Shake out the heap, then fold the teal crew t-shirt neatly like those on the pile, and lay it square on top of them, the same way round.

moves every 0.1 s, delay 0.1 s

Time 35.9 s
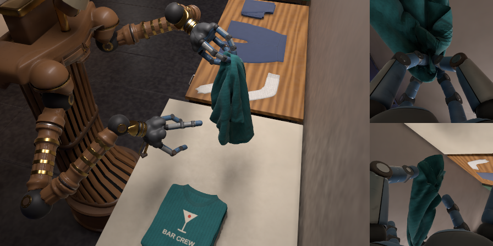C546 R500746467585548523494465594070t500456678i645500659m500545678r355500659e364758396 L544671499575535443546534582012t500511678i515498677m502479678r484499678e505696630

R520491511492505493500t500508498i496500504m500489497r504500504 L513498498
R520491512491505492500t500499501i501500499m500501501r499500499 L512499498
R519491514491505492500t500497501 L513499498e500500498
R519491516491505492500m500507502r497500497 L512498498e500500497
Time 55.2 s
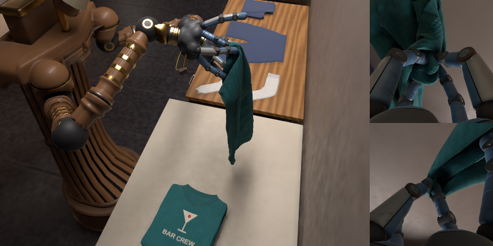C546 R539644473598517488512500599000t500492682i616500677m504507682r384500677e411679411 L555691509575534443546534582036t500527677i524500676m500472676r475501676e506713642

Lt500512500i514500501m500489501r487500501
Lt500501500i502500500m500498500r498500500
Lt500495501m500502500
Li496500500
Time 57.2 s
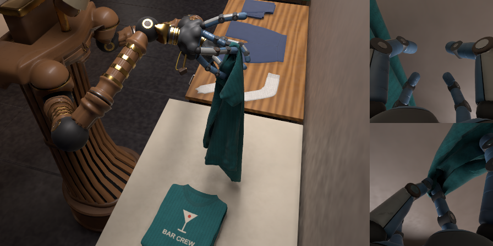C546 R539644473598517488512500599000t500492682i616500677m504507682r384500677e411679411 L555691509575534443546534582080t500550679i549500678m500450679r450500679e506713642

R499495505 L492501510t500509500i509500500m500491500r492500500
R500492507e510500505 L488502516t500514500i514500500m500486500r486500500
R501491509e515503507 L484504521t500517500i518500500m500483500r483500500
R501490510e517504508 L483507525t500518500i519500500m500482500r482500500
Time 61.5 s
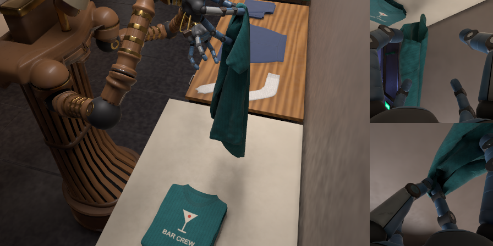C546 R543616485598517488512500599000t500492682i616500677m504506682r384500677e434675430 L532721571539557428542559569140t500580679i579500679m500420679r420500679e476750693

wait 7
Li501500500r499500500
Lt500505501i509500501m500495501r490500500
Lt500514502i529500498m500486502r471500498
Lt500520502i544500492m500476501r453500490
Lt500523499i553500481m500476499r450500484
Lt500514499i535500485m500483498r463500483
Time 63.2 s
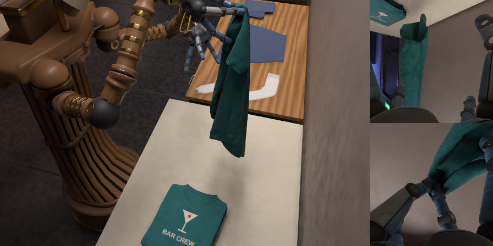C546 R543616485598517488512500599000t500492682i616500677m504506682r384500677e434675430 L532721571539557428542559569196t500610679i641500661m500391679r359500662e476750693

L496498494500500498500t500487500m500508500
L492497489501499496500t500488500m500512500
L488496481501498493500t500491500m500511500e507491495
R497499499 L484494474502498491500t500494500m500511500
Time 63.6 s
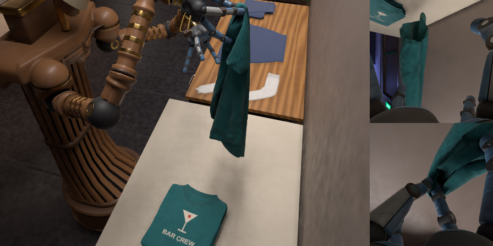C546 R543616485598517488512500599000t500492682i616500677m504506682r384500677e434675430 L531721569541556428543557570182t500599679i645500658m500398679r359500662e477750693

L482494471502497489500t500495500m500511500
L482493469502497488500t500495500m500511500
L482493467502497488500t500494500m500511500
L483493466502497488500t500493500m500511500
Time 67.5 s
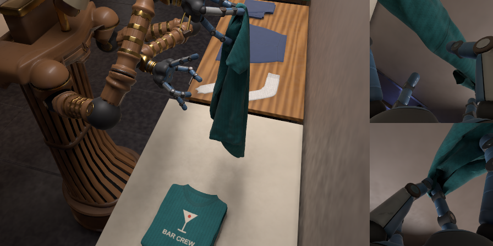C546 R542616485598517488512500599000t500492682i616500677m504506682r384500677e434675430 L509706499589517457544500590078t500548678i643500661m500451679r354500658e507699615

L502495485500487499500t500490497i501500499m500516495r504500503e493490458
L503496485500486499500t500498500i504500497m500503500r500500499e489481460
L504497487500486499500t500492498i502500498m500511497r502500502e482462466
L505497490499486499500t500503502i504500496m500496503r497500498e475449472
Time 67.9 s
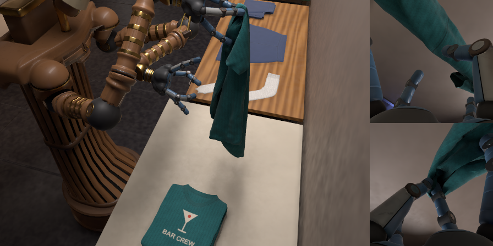C546 R543616484598517488512500599000t500492682i616500677m504506682r384500677e434675429 L511705492596516475525499597060t500541677i643500660m500462677r356500659e503693598

L507496492499487499500t500498500i501500499m500503500r499500500e472451474
L509497492500486500500t500503502i502500498m500494502r499500499e472460473
L511498493500486501500m500496501e472468471
L511499494500487501500e475477473
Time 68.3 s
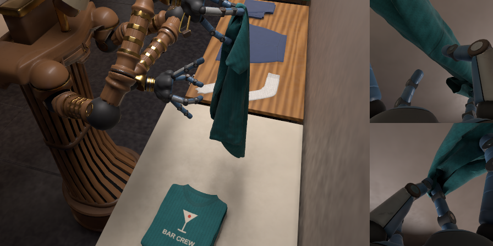C546 R542616485598517488512500599000t500492682i616500677m504506682r384500677e434675430 L515703489599513497503500600061t500541678i645500658m500461678r355500658e491672584

L512499496500490500500e485489481
L513499498500495500500e496500492
L516501501e503504501
L518502504
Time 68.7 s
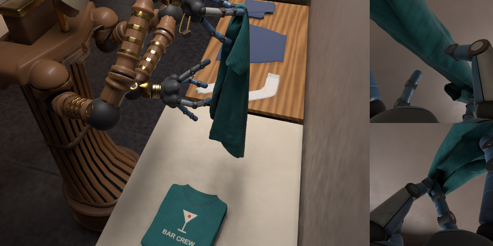C546 R542616484598517488512500599000t500492682i616500677m504506682r384500677e434675430 L522703487599513509491500600065t500542679i646500657m500458679r354500657e483665576

L518502505
L518503504
L514502504
L509501504
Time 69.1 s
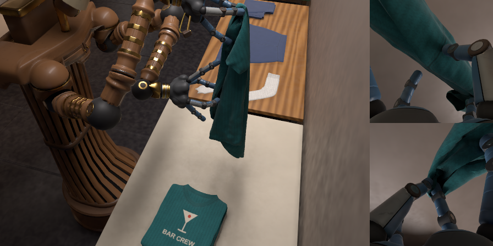C546 R542616485598517488512500599000t500492682i616500677m504506682r384500677e434675430 L530705488599513509491500600065t500542679i646500657m500458679r354500657e485667578

L504500503
hold
hold
hold
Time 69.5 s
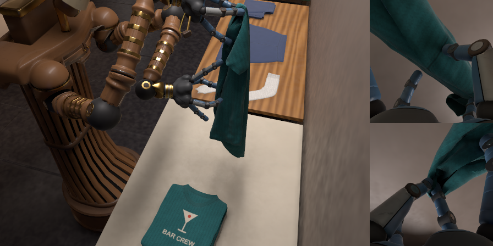C546 R542616484598517488512500599000t500492682i616500677m504506682r384500677e434675430 L532705488599513509491500600065t500542679i646500657m500458679r354500657e486667580

R499499502
L499499502
L499498503
hold
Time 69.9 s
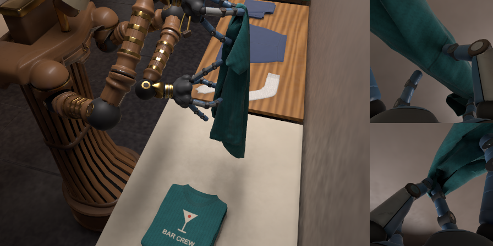C546 R542616484598517488512500599000t500492682i616500677m504506682r384500677e434675430 L532705489599513509491500600065t500542679i646500657m500458679r354500657e486667580

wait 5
Lt500498500m500502500
Lt500495500m500505500
Lt500495500
Lt500495500m500505500
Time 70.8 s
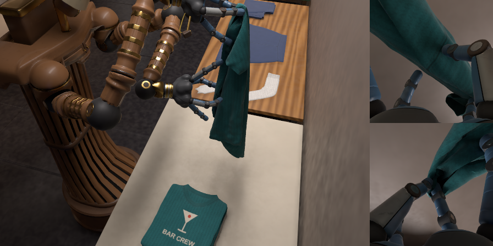C546 R542616484598517488512500599000t500492682i616500677m504506682r384500677e434675430 L532705489599513509491500600062t500540679i646500657m500459679r354500657e486667580

Lt500495500m500505500
Lt500495500m500505500
Lt500495500m500505500
Lt500495500m500505500
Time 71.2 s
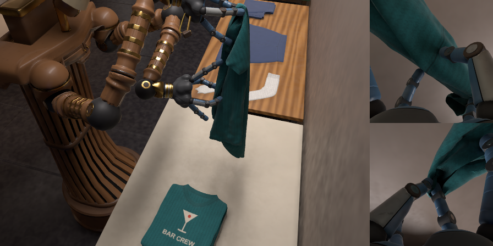C546 R542616484598517488512500599000t500492682i616500677m504506682r384500677e434675430 L532705489599513509491500600049t500534679i646500657m500465679r354500657e486667580

Lt500495500m500505500
Lt500495500m500505500
Lt500495500m500505500
Lt500495500m500505500
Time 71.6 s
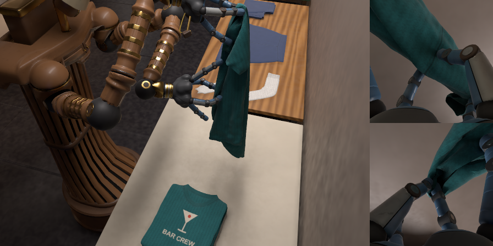C546 R542616484598517488512500599000t500492682i616500677m503506682r384500677e434675430 L532705489599513509491500600038t500528679i646500657m500471679r354500657e486667580

Lt500495500m500505500
Lt500495500m500506500
Lt500495500m500506500
Lt500495500m500506500
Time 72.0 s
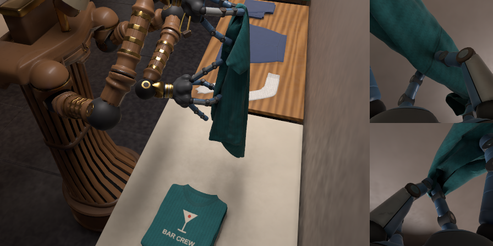C546 R542616484598517488512500599000t500492682i616500677m503507682r384500677e434675430 L532705489599513509491500600026t500522679i646500657m500476679r354500657e486667580

Lt500494500m500506500
Lt500494500m500506500
Lt500494500m500506500
Lt500494499m500507499
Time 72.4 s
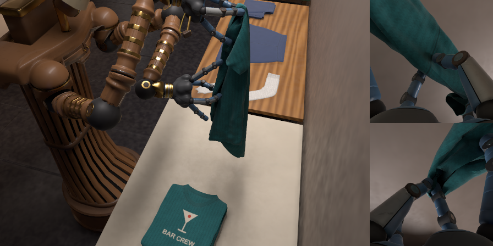C546 R542616484598517488512500599000t500492682i616500677m503507682r384500677e434675430 L532705489599513509491500600013t500515679i646500657m500483680r354500657e486667580

Lt500494499m500507499
Lt500495500m500507499
Lt500495500m500506500
Lt500494500m500508501
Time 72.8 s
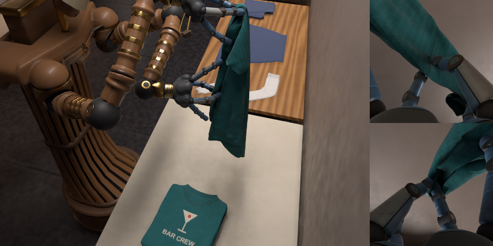C546 R542616484598517488512500599000t500492682i616500677m503507682r384500677e434675430 L532705489599513509491500600001t500509679i646500657m500489680r354500657e486667580

Lt500492499m500509499
Lt500488494i498500502m500517491r502500502
Lt500478486i494500505m500534480r506500505
Lt500469478i492500506m500548466r507500506
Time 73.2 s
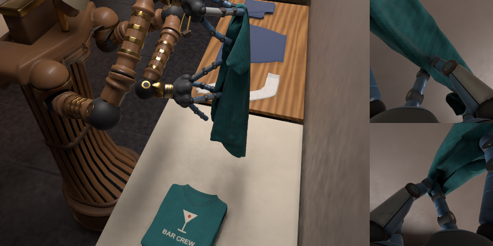C546 R542616484598517488512500599000t500492682i616500677m503507682r384500677e434675430 L532705489599513509491500600000t500508682i646500657m500489684r354500658e486667580

Lt500469478i492500506m500548466r508500506
Li492500506r508500506
Li492500506r508500506
Li492500505r508500505
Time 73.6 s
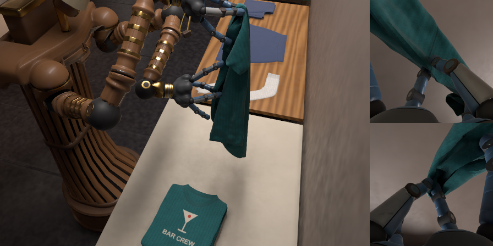C546 R542616484598517488512500599000t500492682i616500677m503507682r384500677e434675430 L532705489599513509491500600000t500508682i637500664m501492683r363500665e486667580

Li492500505r508500505
Li492500505r508500505
Li492500505r508500505
Li492500504r509500505
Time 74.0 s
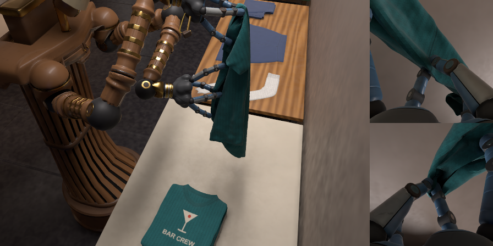C546 R542616484598517488512500599000t500492682i616500677m503507682r384500677e434675430 L532705489599513509491500600000t500508682i627500671m501492683r372500671e486667580

Li491500504
Li493500503r505500502
Lr504500502
Lr504500502
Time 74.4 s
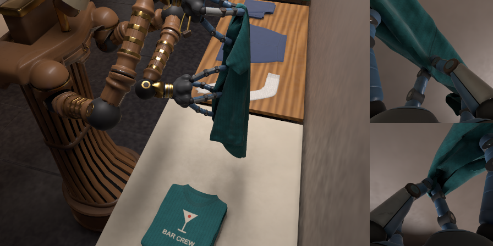C546 R542616484598517488512500599000t500492682i616500677m503507682r384500677e434675430 L532705489599513509491500600000t500508682i618500676m501492683r380500675e486667580

Li499500501
hold
hold
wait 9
R498500501498500501500 L500499507502501501500
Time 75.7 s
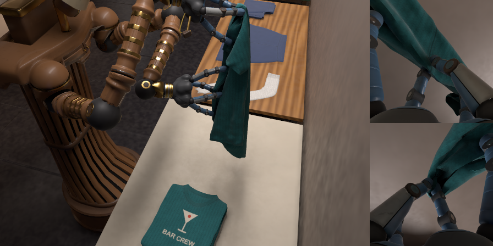C546 R542616484598517488512500599000t500492682i616500677m503507682r384500677e434675430 L532705489599513509491500600000t500508682i616500677m501492683r384500677e486667580

R497502501496499501500 L502499514504503501500e508502516
R496505501493499502500 L504498524506505501500e515508529
R496507500490499504500 L506498531509506502500e520513539
R496508499489498504500 L508497535511507503500e520516545
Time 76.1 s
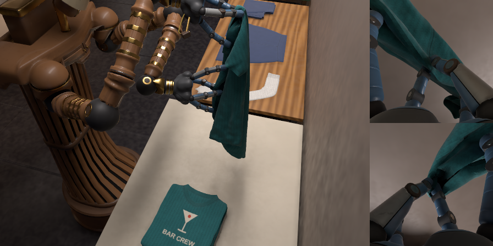C546 R542618484598518488511507599000t500492682i616500677m504507682r384500677e433675429 L533705494599514505496494600000t500508682i616500677m501492683r384500677e490668588

R495509498488498504500 L508495535512508503500m499546466e518517548
R495510496488498505500 L508495534512508502500e513513547
R494509497488498505500e500504497 L508493533511507502500e510511547
R493509497488498504500e507511499 L507493531511508502500e507511546
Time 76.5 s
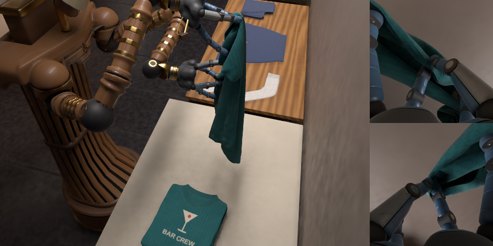C546 R540622482596523487507525596000t500492682i616500677m504506682r384500677e429674426 L537703509598519496508476597000t500509682i616500677m501492683r384500677e497673610

R495510497487498504500e504508498 L508493531512508502500e501505546
R496511497488498505500 L508493530512508502500e501510545
R494510497488498505500 L507491528512508501500e500513542
R494510497488497505500 L508488527513508501500e500516539
